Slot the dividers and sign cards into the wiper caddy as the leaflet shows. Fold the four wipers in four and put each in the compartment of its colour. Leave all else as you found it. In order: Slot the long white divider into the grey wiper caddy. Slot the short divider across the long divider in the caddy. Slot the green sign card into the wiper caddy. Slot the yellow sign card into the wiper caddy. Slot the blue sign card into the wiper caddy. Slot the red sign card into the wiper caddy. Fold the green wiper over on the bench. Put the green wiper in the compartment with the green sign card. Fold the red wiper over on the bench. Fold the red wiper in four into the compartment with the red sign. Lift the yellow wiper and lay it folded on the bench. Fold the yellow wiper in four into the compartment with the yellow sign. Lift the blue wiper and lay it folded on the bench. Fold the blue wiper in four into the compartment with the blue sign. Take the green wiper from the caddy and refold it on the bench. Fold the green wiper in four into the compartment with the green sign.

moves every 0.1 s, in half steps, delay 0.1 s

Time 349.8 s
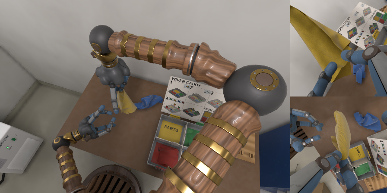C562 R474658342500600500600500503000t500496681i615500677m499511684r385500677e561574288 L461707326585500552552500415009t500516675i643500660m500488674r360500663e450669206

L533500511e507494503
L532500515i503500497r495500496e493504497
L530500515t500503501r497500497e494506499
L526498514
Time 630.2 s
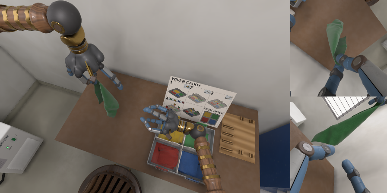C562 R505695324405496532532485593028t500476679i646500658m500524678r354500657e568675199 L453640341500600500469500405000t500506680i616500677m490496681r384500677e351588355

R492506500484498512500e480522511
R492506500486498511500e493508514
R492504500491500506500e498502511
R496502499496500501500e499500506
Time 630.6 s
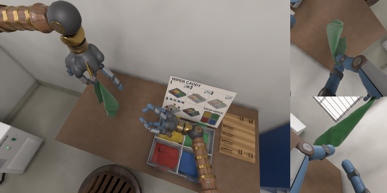C562 R504697324406491532532499595028t500476679i646500658m500524678r354500657e565677200 L453640341500600500469500405000t500506680i616500677m490496681r384500677e351588355

hold
hold
hold
Re485516506
Re468532503
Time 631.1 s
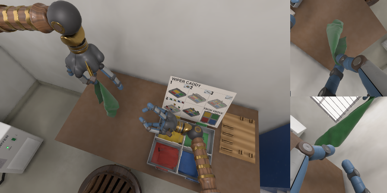C562 R504697324406492532532500595028t500476679i646500658m500524678r354500657e564679199 L453640341500600500469500405000t500506680i616500677m490496681r384500677e351588355

Re462536503
Re458534506
Re457534508
Re457534510
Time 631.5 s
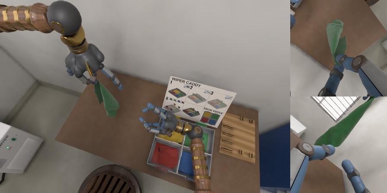C562 R504697324406492532532500595028t500476679i646500658m500524678r354500657e554687199 L453640341500600500469500405000t500506680i616500677m490496681r384500677e351588355

Re458534512
Re456530514
Re456528514
Re457528516
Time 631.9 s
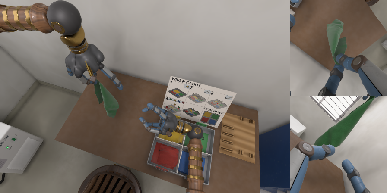C562 R504697324406492532532500595028t500476679i646500658m500524678r354500657e544694200 L453640341500600500469500405000t500506680i616500677m490496681r384500677e351588355

Re455526519
Re456524521
Re458522522
Re460520524
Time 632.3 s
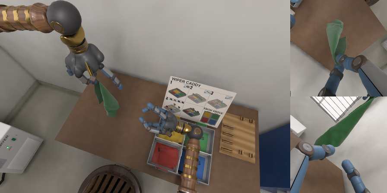C562 R504697324406492532532500595028t500476679i646500658m500524678r354500657e533700203 L453640341500600500469500405000t500506680i616500677m490496681r384500677e351588355

Re460518524
Re463516525
Re467512524
Re471510523
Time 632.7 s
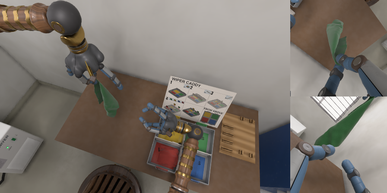C562 R504697324406492532532500595028t500476679i646500658m500524678r354500657e526703206 L453640341500600500469500405000t500506680i616500677m490496681r384500677e351588355

Re472508523
Re474508522
Re480506519
Re484504518
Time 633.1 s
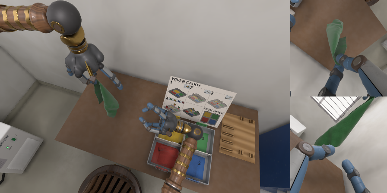C562 R504697324406492532532500595028t500476679i646500658m500524678r354500657e516706212 L453640341500600500469500405000t500506680i616500677m490496681r384500677e351588355

Re486502518
Re487502515
Re489502515
Re491502514
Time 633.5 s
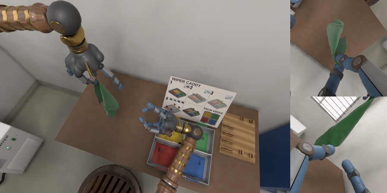C562 R504697324406492532532500595028t500476679i646500658m500524678r354500657e511707215 L453640341500600500469500405000t500506680i616500677m490496681r384500677e351588355

hold
Re493500512
Rt500503500m500497501
R493498497500502500500t500505497i499500501m500494497r501500501 L500500498500496500500e504488499
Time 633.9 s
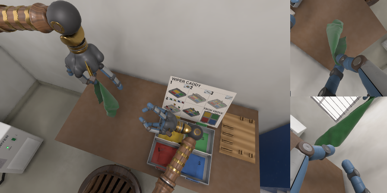C562 R504697324406492532532500595028t500476679i646500658m500524678r354500657e508708217 L453640341500600500469500405000t500506680i616500677m490496681r384500677e351588355

R493500497500506502500t500501500i501500500m501500500r500500501 L500500500500492500500e499470496
R489500498502508501500t500504498i500500501m500494497 L501498504500484500500e497462495
R484500500502512501500t500511495i495500504m500485492r505500505 L502496508500478500500
R480500501503516503500t500518489i492500506m500474484r507500506 L500494510500472500500
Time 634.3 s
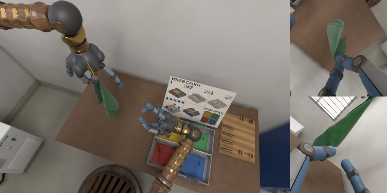C562 R502697324407491536536500593021t500480678i646500658m500520677r354500657e504708216 L453640342500600500475500403000t500506680i616500677m489496681r384500677e350582354

R476504502505520503500t500495502i502500498m500506503r499500499 L500498510500470500500
R474504502505522503500t500489506m500514509 L503498512502470500500e504490499
R471504501503522503500 L503496512502468500500e506488499
R471504501503522503500e424500489 L502494510500468500500e504492499
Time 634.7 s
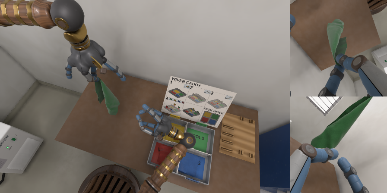C562 R497698326415487550551498586017t500481678i645500658m500517677r355500658e482710214 L454640345500600500501500400000t500506680i616500677m489497680r384500677e351579354

R471502501505522503500e425496489 L504496509500470500500e504494499
R471504501505522503500 L504498509502470500500e502494500
R474504502505522505500 L504498509502470500500e502494500
R474504502505522505500 L504496509500468500500m512546463e502494500
